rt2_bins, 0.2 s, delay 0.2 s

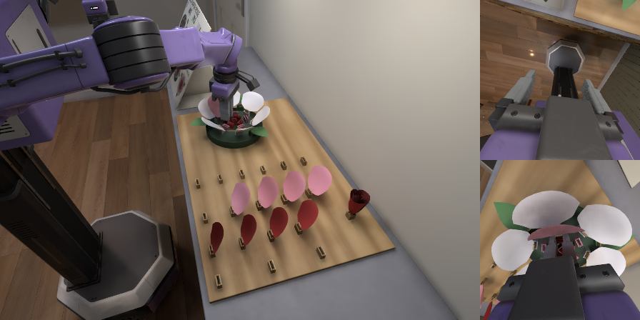R 551 -43 66, -2 3 -100, 62 79 1, 13. L 270 107 257, 0 0 -100, 0 -100 0, 94. Base. Camera 387 -716 557, 21 68 -71, 95 -30 -1

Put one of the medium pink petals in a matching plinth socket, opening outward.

0 128 127 131 128 128 128 178 128 128 128 128 128 128 0 128 128 128
